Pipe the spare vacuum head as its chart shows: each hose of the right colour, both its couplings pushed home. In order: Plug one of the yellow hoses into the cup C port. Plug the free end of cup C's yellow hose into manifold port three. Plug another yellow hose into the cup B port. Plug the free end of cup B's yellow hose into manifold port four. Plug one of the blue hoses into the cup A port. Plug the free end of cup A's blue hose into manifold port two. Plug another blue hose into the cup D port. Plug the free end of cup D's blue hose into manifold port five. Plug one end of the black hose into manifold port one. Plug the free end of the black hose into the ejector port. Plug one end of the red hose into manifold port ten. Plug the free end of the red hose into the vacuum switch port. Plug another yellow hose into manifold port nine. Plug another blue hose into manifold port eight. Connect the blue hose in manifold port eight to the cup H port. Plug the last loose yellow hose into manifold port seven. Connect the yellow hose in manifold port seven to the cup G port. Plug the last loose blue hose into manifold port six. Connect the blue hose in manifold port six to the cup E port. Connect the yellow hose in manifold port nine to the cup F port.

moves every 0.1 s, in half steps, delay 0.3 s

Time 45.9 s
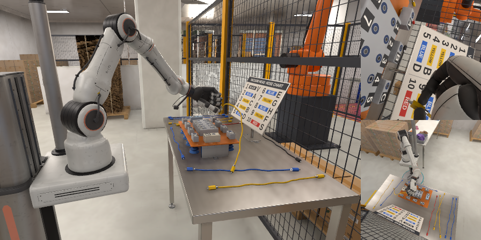C516 R558573539578540452550505586000t525551655i526579656m509564589r485561579l469559572e448476474

R508534502t503522488i504480488
R502516499
hold
R499498498t503519490i503483490m500500499r500501499
Rt502514493i502487493m500501498r500502498l500501499
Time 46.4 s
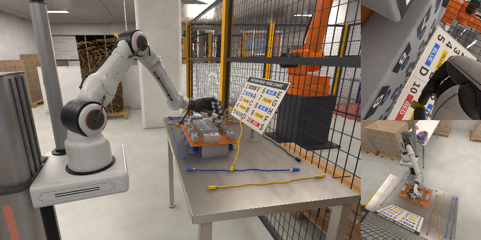C516 R563582542583524450550508586000t525551655i527579656m509564589r485561579l469559572e454486484

Rt502510495i501491495
Rr500500499
Rm500499501r500499500l501500501
hold
hold
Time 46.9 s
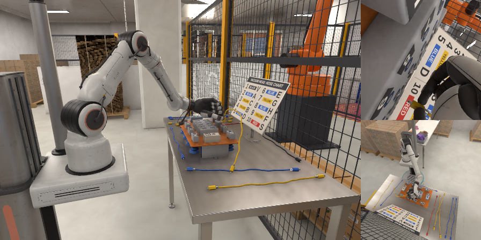C516 R563583542583525450550508586000t525551655i526579656m509565587r485562578l468560571e454486484

R498510499
R499520502
R500518500
R499508498501500498500
R499504498
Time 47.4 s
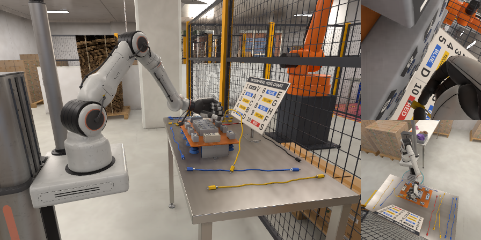C516 R563585543583525450550508586000t525551655i526579656m509564588r486561578l468560571e455487485

R499504498
R494502498
R490502497
R494504498t502511495i502490495m500500501r500500501l501499501
R499506498t502513493i502488493
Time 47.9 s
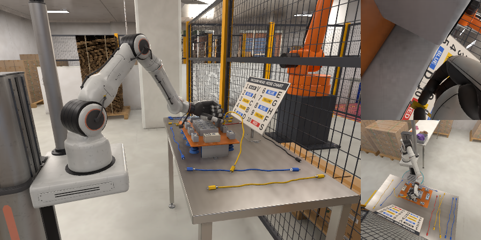C516 R562587543583524450550507586000t525551655i526579656m509564588r486561578l468560571e455488486

R497508497t502516492i503486492
R495508497t503518490i503484490
Rt504520489i504482489
R497508495t504522487i504480487
Rt504522488
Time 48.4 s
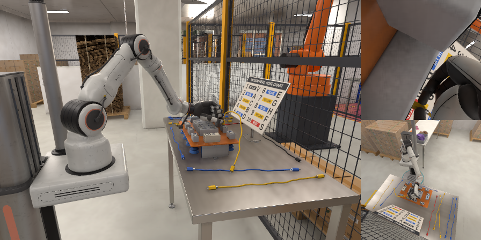C516 R562587543583524450550507586000t524551654i526579656m509564589r486561580l469559572e455489487

hold
hold
hold
hold
hold
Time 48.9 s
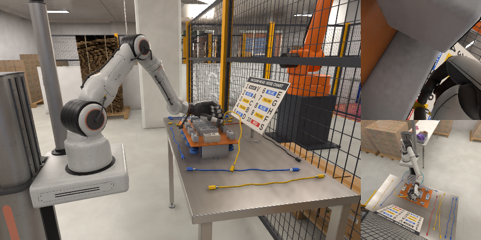C516 R562587543583524450550507586000t525552654i527579657m509564589r486561580l469559572e455489487

R491508494
R488508491
R486512490
R487516493
R492520492
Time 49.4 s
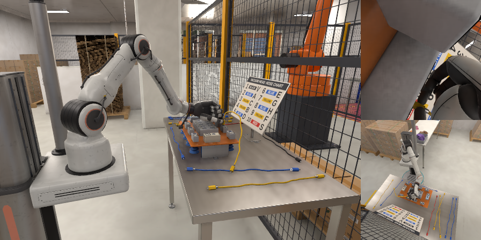C516 R562587543583524450550507586000t525553655i527580657m509564589r486561580l469559572e455489487

R494524490
R492524492
R490524491t504520488i504478486
R490522491
R492514492
